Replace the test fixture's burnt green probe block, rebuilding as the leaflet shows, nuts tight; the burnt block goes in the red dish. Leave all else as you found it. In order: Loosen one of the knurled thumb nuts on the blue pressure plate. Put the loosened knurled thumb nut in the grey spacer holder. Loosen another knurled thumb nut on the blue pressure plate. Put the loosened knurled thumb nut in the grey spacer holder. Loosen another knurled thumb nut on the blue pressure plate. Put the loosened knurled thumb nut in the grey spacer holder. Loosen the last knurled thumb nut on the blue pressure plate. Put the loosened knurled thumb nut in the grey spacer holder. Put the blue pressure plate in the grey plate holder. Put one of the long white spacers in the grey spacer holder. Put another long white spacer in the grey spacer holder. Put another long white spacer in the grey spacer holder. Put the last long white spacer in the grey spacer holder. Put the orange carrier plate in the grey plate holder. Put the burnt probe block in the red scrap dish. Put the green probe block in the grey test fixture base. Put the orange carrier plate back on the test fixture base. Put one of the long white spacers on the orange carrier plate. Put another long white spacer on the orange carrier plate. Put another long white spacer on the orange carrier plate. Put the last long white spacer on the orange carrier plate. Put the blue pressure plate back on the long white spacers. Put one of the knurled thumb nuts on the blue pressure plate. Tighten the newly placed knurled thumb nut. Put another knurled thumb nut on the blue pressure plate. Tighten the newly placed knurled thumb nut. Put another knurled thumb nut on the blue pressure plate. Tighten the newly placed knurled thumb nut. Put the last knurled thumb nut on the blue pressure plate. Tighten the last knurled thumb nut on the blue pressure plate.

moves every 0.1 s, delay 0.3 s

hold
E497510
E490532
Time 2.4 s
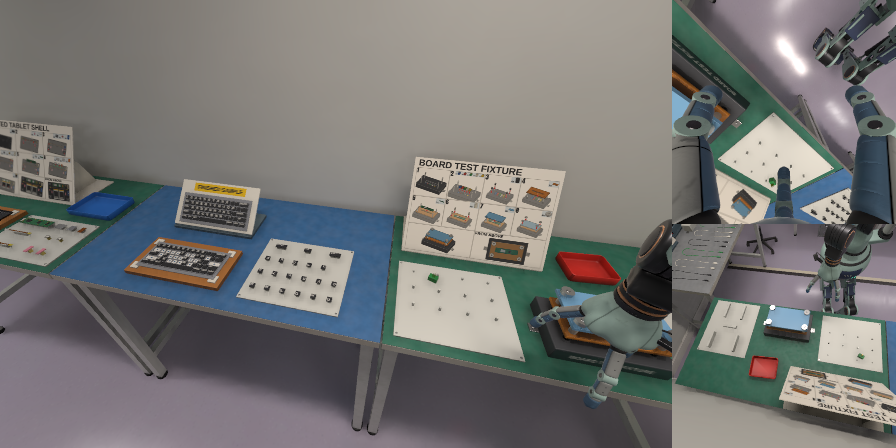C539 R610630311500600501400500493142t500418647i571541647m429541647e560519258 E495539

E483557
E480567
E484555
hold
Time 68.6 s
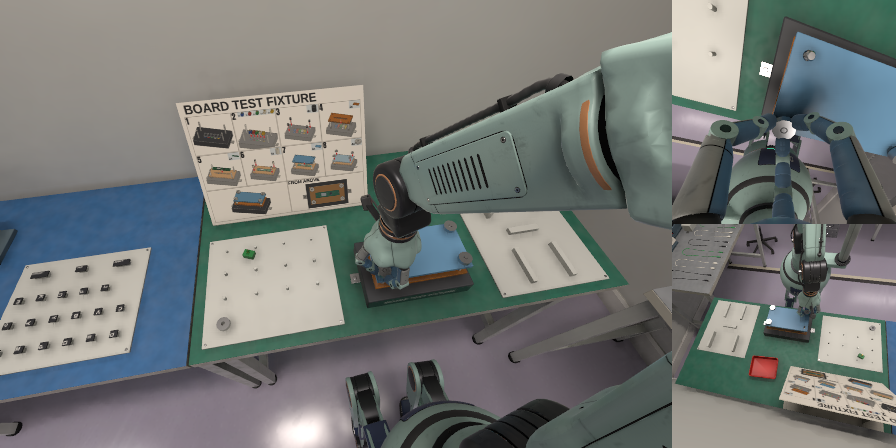C556 R522633309500600500600500504020t500482646i515510646m483508645e546508254 E490556

R500499500499440500500
R501499500499441500500t500520489m525490485
R500499500500441501500
R500499500500440501500
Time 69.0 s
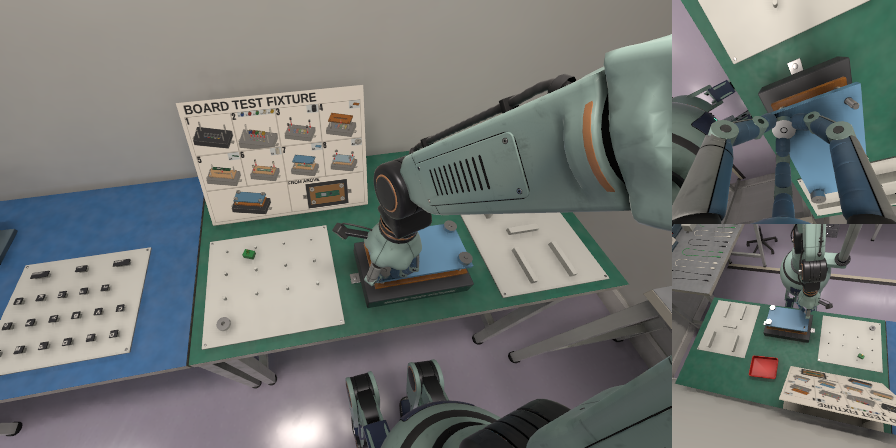C556 R522633309500600500549500587020t500482646i515509646m483508645e546508254 E490556

R500499500500440500500
R500499501500441500500
R500499501499441500500
R500499500499440500500
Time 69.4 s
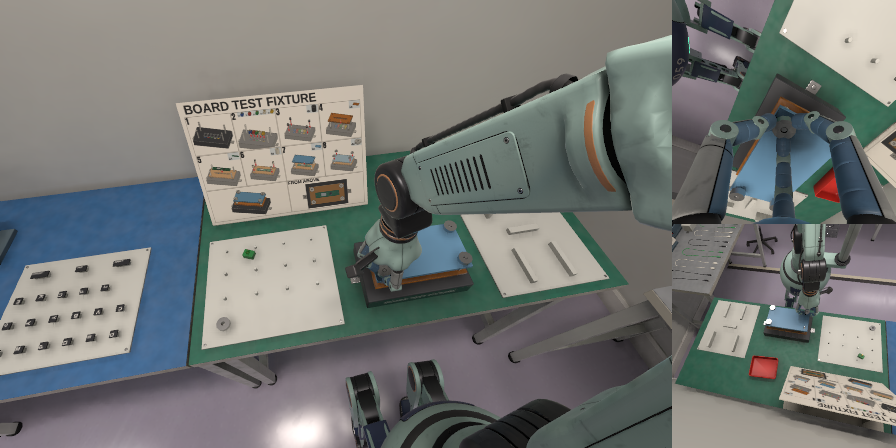C556 R522633309500600500463500593020t500482646i515509646m484509645e546508253 E490556

R500499500500440500500
R500499500500441501500
R500499500500441501500
R500499500500440500500
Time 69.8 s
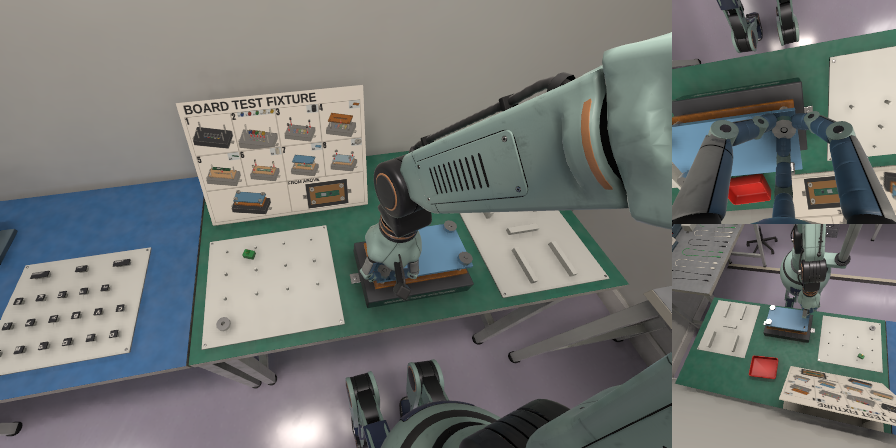C556 R522633309500600500404500529020t500482646i515509646m484509645e546508253 E490556

R500499500500441500500i476483482m525491485
R500499500500441500500
R500499500500440500500
R500499500500440500500
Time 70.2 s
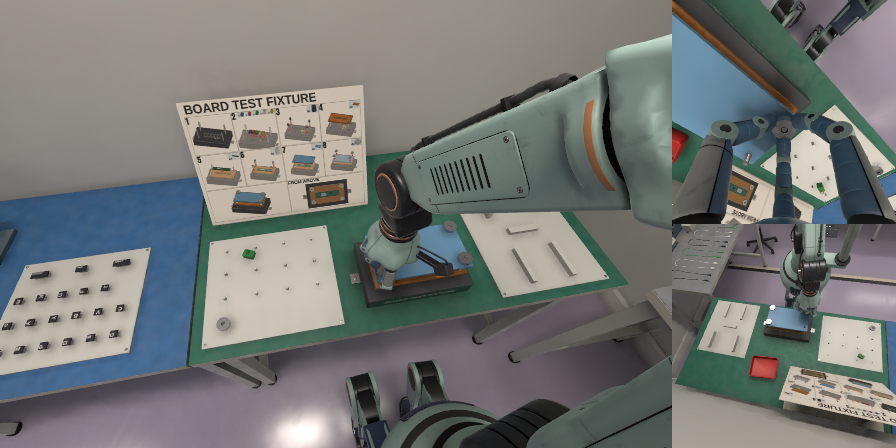C556 R522633309500600500417500444020t500482646i516509646m484509645e546508254 E490556

R500499500500454501500
R500499500500478501500
R501499500500494500500
hold
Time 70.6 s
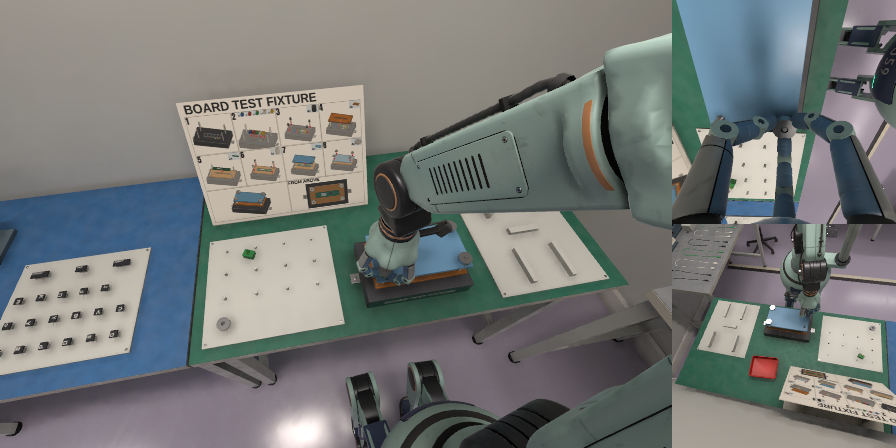C556 R522633309500600500485500401020t500482646i516509646m485510645e546508254 E490556

hold
R501499499500502500500t500510496i486491493m513494494
R500499499500504500500t500501500i499500500m501500500
R500499500500512500500t500498500i502501500m498501500
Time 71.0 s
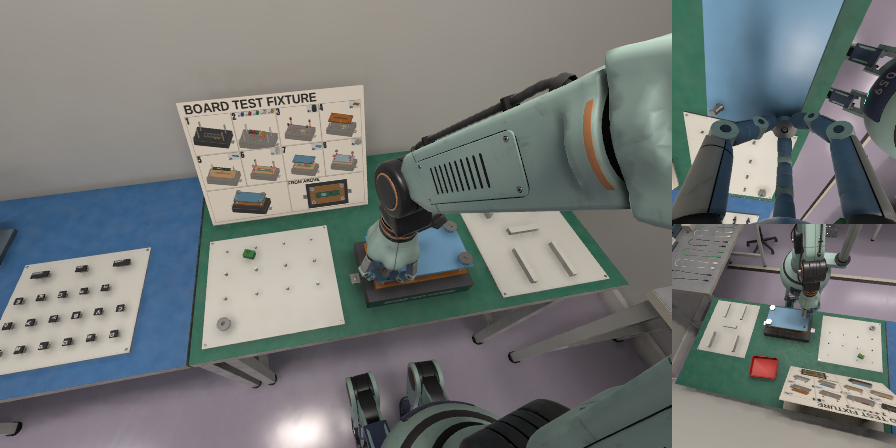C556 R522633309500600500491500400020t500482646i516509646m484510645e546508254 E490556

R501500500500523500500t500496500i503502500m497502500
R500500500500538500500t500495499i505503499m495502499
R500500500500551499500t500495500i505504500m494502500
R500500500500555499500i503502500m496501501
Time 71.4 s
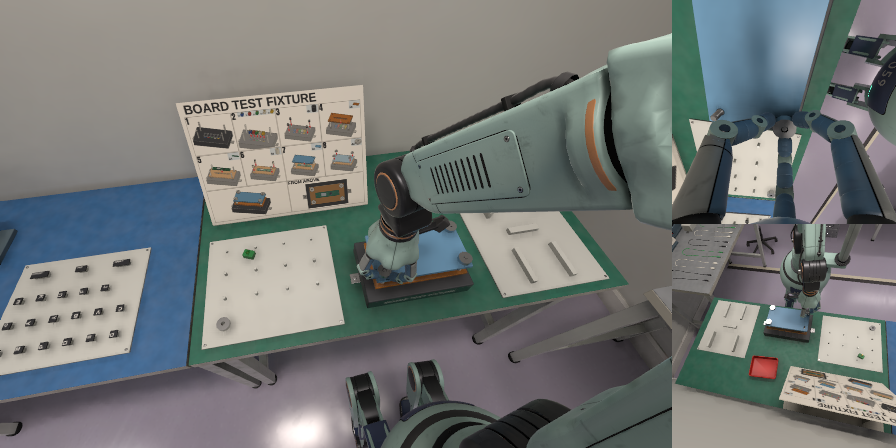C556 R522633309500600500472500404026t500479646i518510647m482512646e546508253 E490556

R500500500500557500500i501501500
R500500500500558500500m500500501
R500500500500556500500
R500500500500556499500
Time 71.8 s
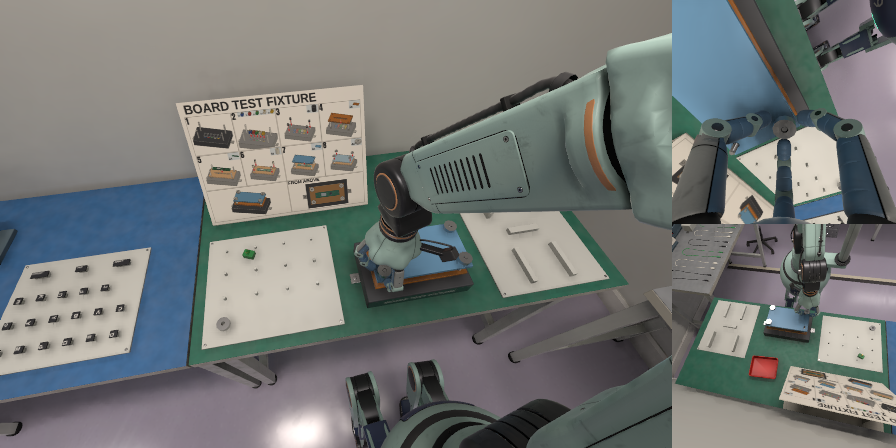C556 R522633309500600500411500454036t500475646i522513647m477513646e546508253 E490556

R500500500500556499500
R500500500500557500500
R500500500500557500500
R500500500500557500500
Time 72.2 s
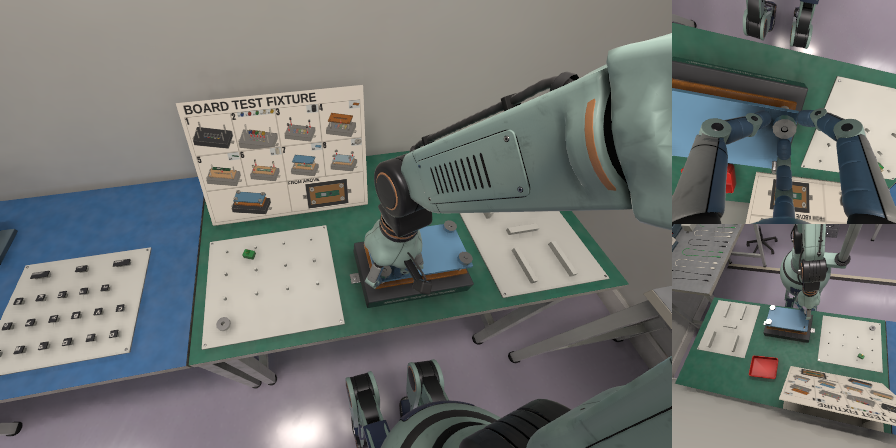C556 R522633309500600500404500527035t500474646i522513646m478513647e546508253 E490556

R500500500500557499500
R500500500500557499500
R500500500501556500500
R500500500501558500500
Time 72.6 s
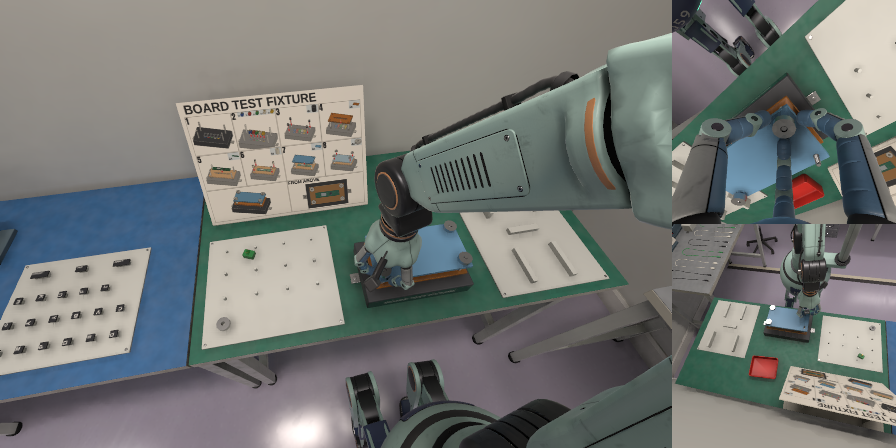C556 R522633309500600500468501595035t500474646i522513646m478513647e546508254 E490556

R500500500500557500500
R500500500500556500500
R500500500500557499500
R500500500500558499500
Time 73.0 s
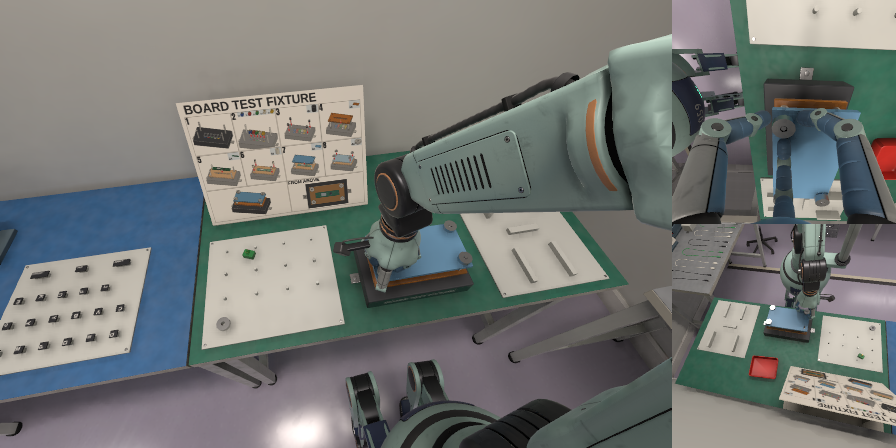C556 R522633309500600500542500591035t500474646i522513646m478513647e546508253 E490556

R500500500500557500500
R500500500501557500500
R500500500501557499500
R500500500500557499500
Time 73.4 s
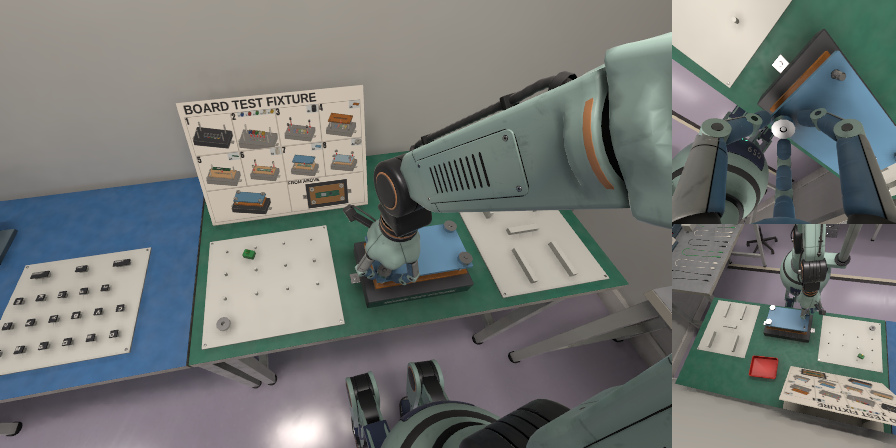C556 R522633309500600500596500528035t500474646i522513646m478513647e546508254 E490556

R500500500500553500500
R500500500500533500500
R500500499500511500500
hold
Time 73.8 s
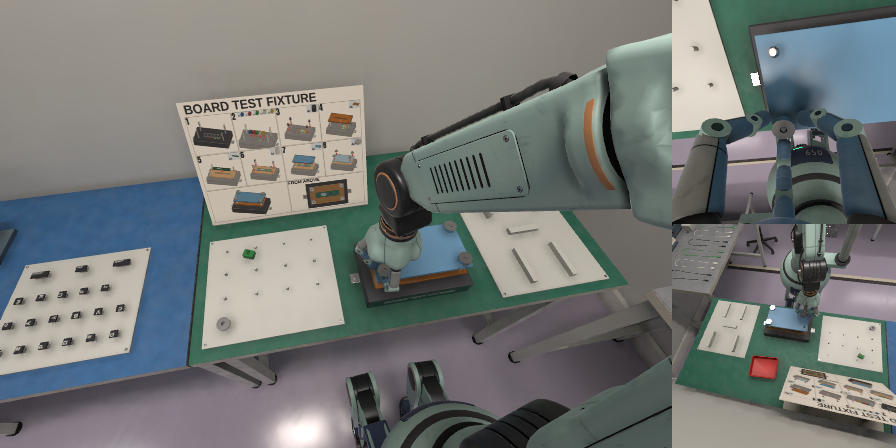C556 R522633309500600500579500438035t500474646i522513646m478513647e546508253 E490556

R500500500500500500500
Rt500504500i496498500m505497500
hold
Rt500504500i496498500m505497500
Rt500504500i496498500m505497500
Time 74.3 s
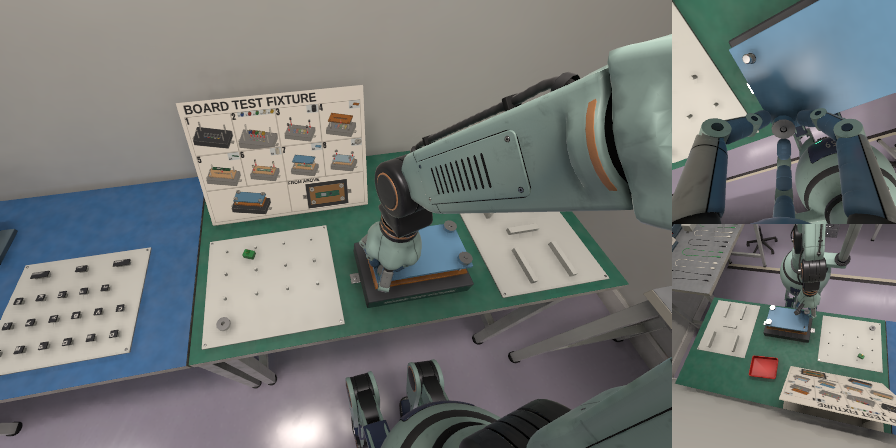C556 R522633309500600500572500431035t500474646i522513646m478513647e546508253 E490556

Rt500504500i496498500m501500499
Rt500501500i499500500m502499499
Rt500507497i491495495m512493494
Rt500512494i484491491m519489490
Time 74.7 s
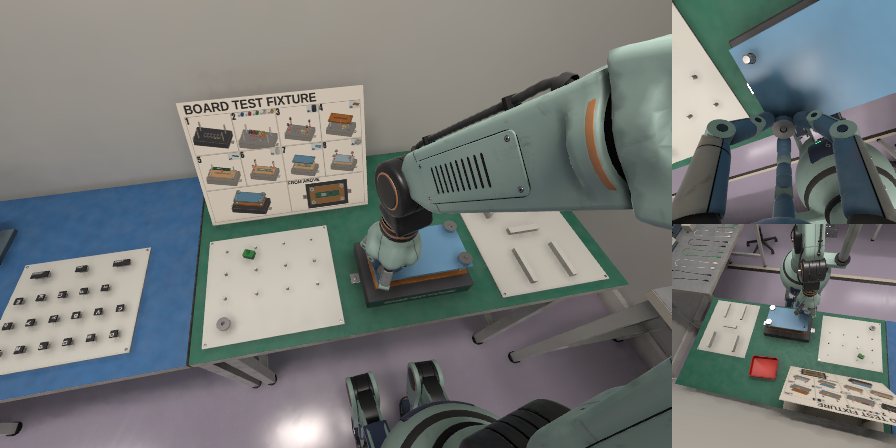C556 R522633309500600500572500431025t500479646i518510647m482510647e546508253 E490556

R500500500500496500500t500514493i483490490m520488488
R500500501500475500500m519489489
R500499501500453500500
R500499500500443501500t500514493i483489490m521489488
R500499500500440501500t500516492i481488488m523488486
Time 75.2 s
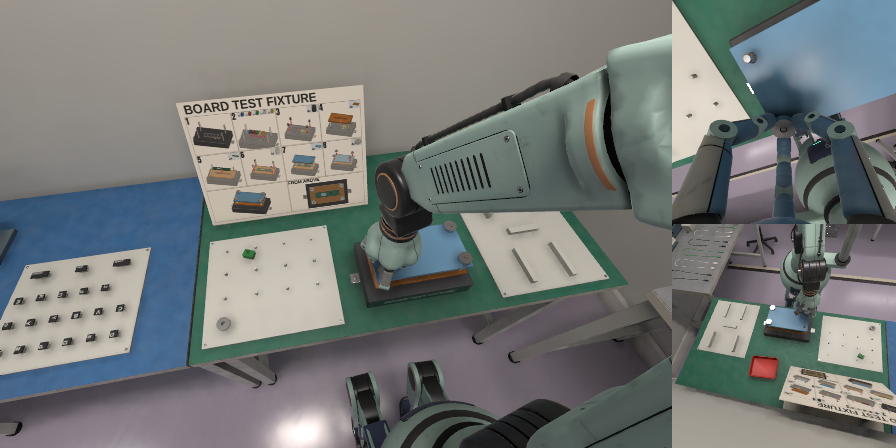C556 R522633309500600500577500436021t500481646i515509646m484509646e546508254 E490556

R500499500500441500500t500518491i478486486m525487484
R500499500500441500500t500519490i477486485m526486483
R500499500500440501500
R500499500500441501500
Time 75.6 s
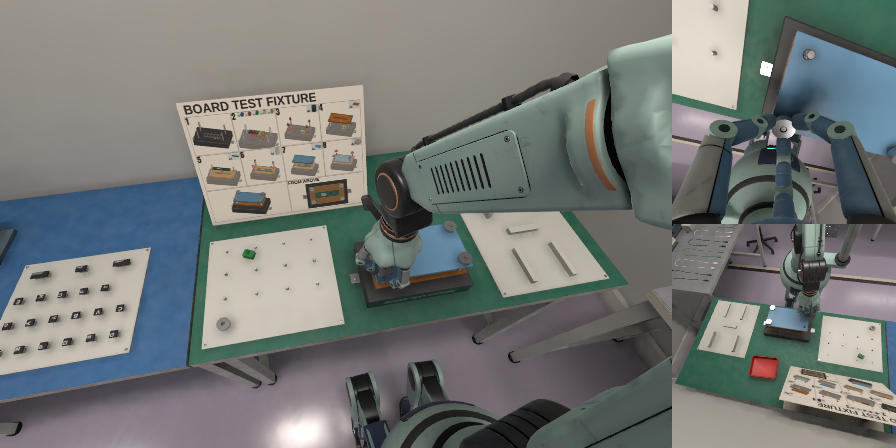C556 R522633309500600500599500515021t500481646i515509645m484509646e546508253 E490556

R500499500500440500500
R500499500499441500500
R500499500499441500500
R500499500500441501500
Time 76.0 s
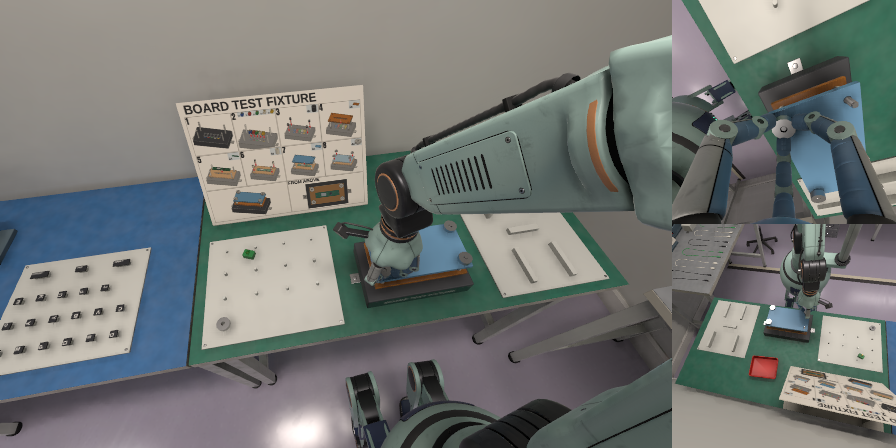C556 R522633309500600500549500587020t500481646i515509645m484509646e546508253 E490556

R500499500500441501500
R500499500500440500500
R500499500500441500500
R500499500499440500500
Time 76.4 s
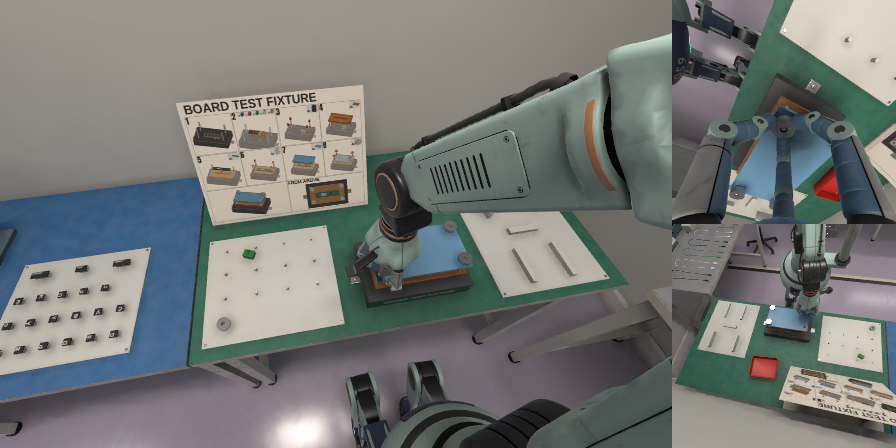C556 R522633309500600500463500593020t500481646i515509645m484509646e546508253 E490556

R500499500499441500500i478485485m526487483
R500499500500441500500
R501499500500440501500
R501499500500440501500
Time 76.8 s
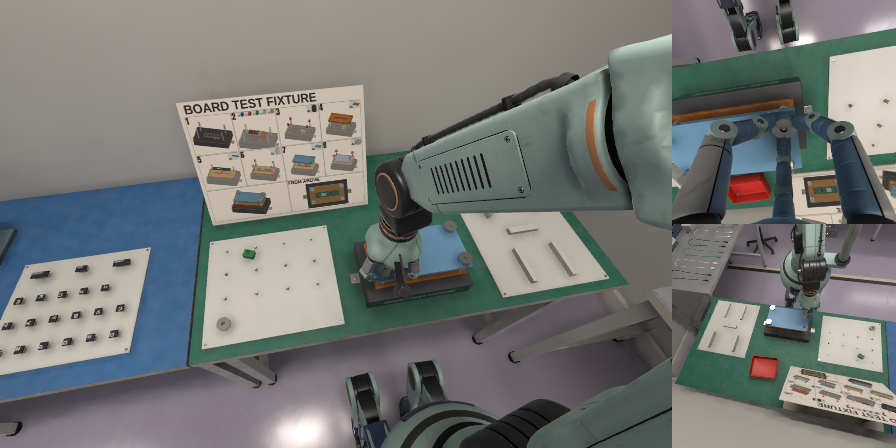C556 R522633309500600500408500539020t500482646i515509646m484509646e546508253 E490556

R501499500500441500500
R501499500500441500500
R501499500500441500500
R501499500500445500500
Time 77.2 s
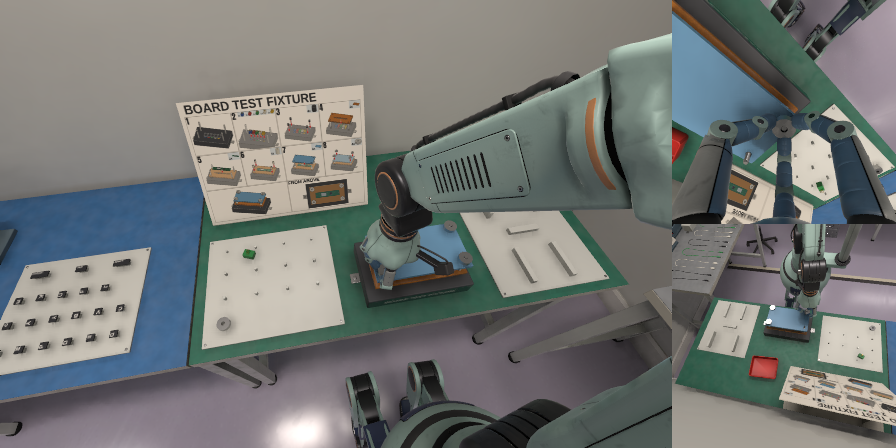C556 R522633309500600500412500453020t500482645i516509646m485509646e546508253 E490556

R501499500500466500500
R501499500500488500500
R501499500500498500500
hold
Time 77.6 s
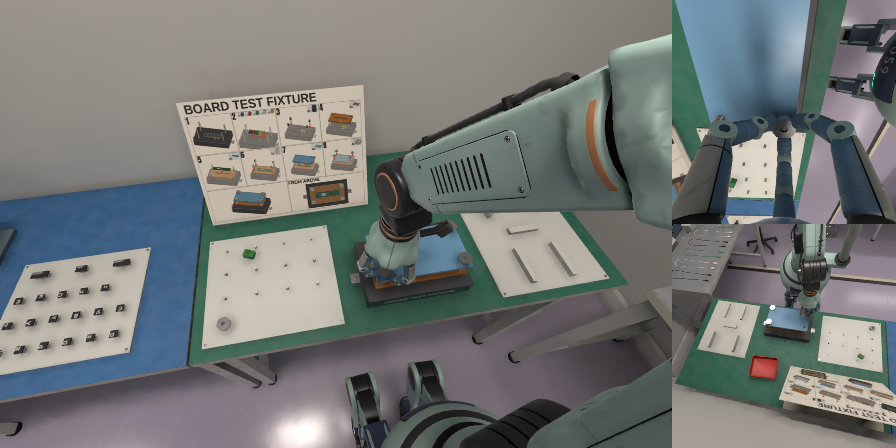C556 R522633309500600500479500402020t500482645i516509646m484510646e546508253 E490556

Rt500514493i482489490m520489489
R501499501500502500500t500505498i494496497m507496497
R501499501500504500500t500499500i501500500m499500500
R501500500500512500500t500497500i503501500m498501500
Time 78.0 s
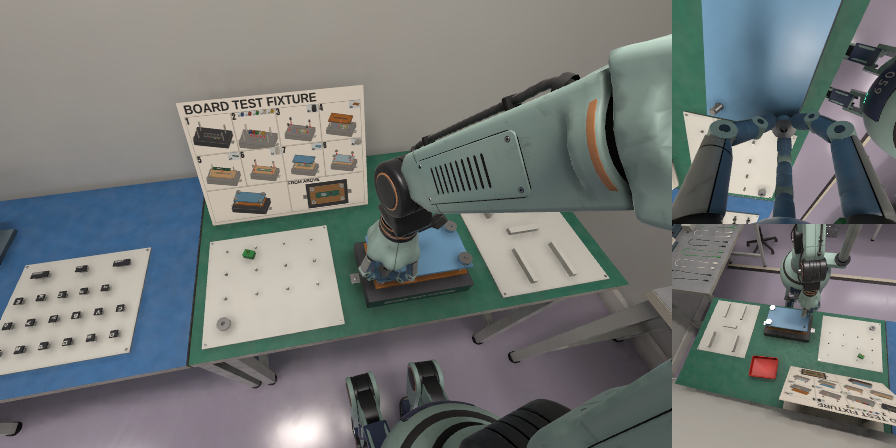C556 R522633309500600500491500400020t500482645i516509646m484510646e546508253 E490556

R500500500500523500500t500495500i504502500m497502500
R500500500500538499500
R500500500500551499500t500498500m497502500
R500500500500556500500t500499500i502501500
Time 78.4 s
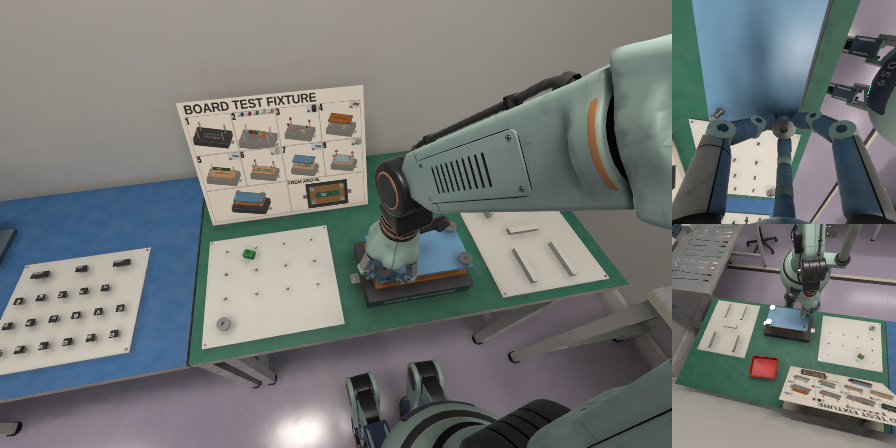C556 R522632309500600500472500404027t500478646i518510646m482511647e546508253 E490556

R500500500500556500500t500499500i502501500m498501499
R500500500500558499500t500498501m498500500
R500500500500558499500
R500500500500557500500
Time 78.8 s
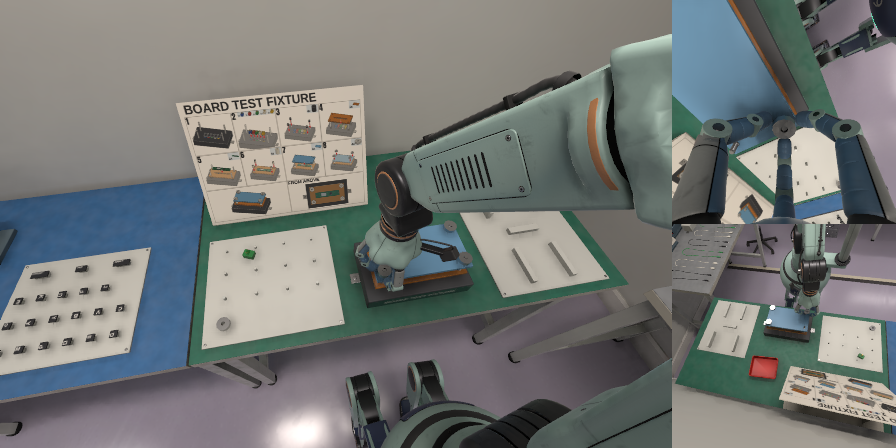C556 R522632309500600500412500453033t500476646i521512646m479513647e546508253 E490556

R500500500500557500500
R500500500500558499500
R500500500500557499500
R500500500500556500500
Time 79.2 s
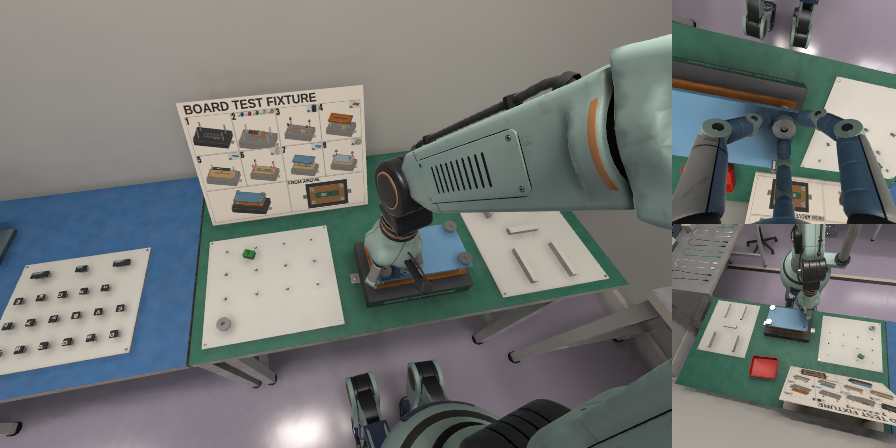C556 R522632309500600500407500537035t500474647i522513646m478513647e546508253 E490556

R500500500500557500500
R500500500500557499500
R500500500501557499500
R500500500501557500500
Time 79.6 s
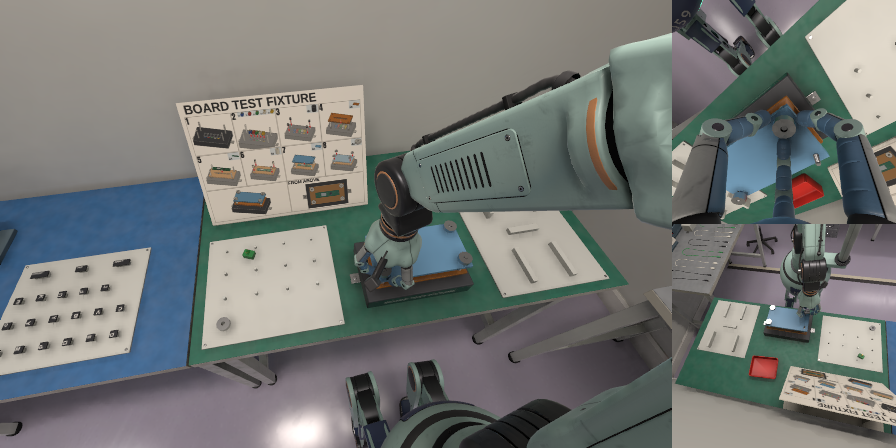C556 R522632309500600500467500595035t500474647i522513646m477513647e546508253 E490556

R500500500500557500500
R500500500500557500500
R500500500500557500500
R500500500500557499500
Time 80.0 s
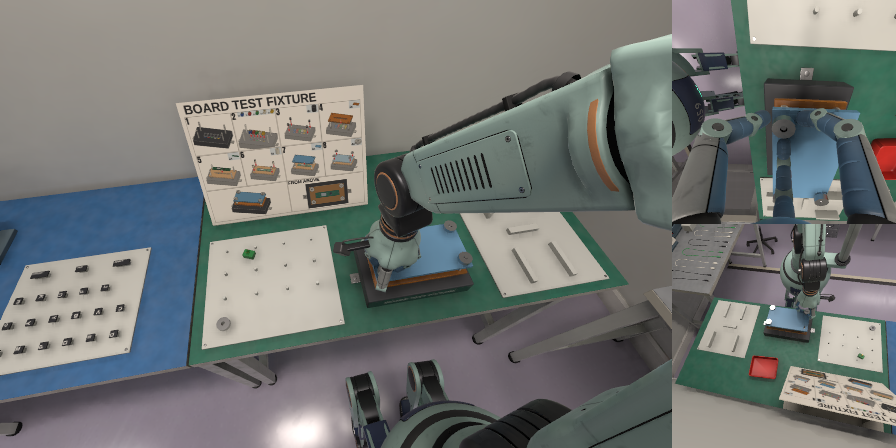C556 R522632309500600500551500586035t500474647i522513646m477513647e546508253 E490556

R500500500500557499500
R500500500501556500500
R500500500501556500500
R500500500500558499500
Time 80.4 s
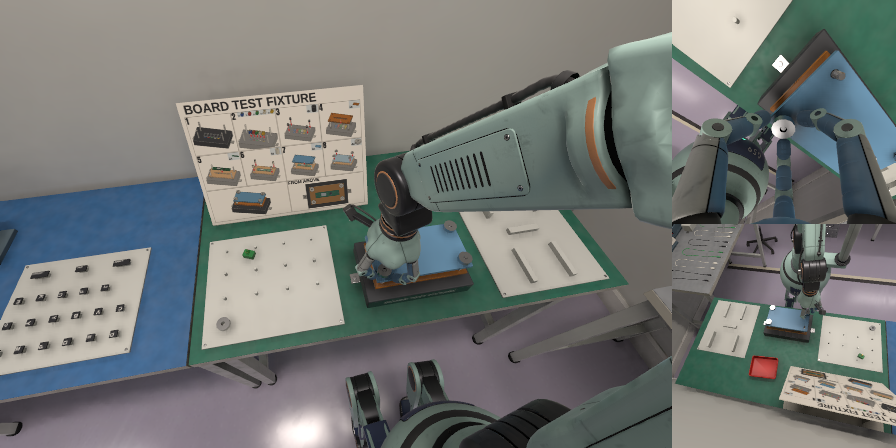C556 R522632309500600499599500517035t500474647i522513646m477513647e546508253 E490556

R500500500500553499500
R500500500500532500500
R500500499500511500500
R500500500500502500500
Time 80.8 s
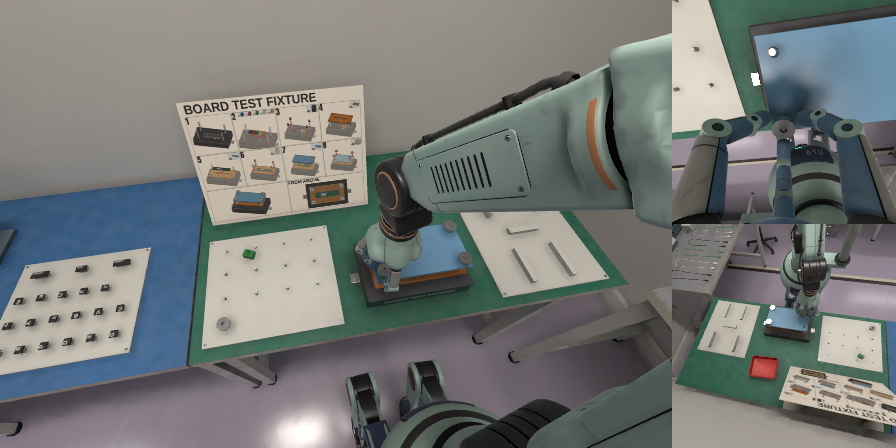C556 R522632309500600500578500438035t500474647i522513646m477513647e546508253 E490556

hold
Rt500505500i497498501m505498500
hold
Rt500506500i496498500m505497500
Rt500505500i495497500m505497500
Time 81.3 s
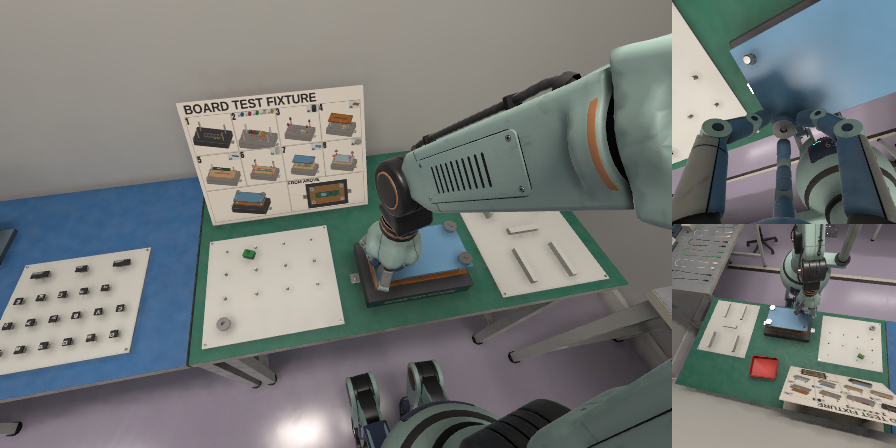C556 R522632309500600500572500430035t500474647i522513646m478513647e546508253 E490556

Rt500503499i496498498m504497498
Rt500508496i489494494m511493494
R500500500500496500500t500512493i485491491m516490490
R500500500500475500500t500514493i483490490m518489489
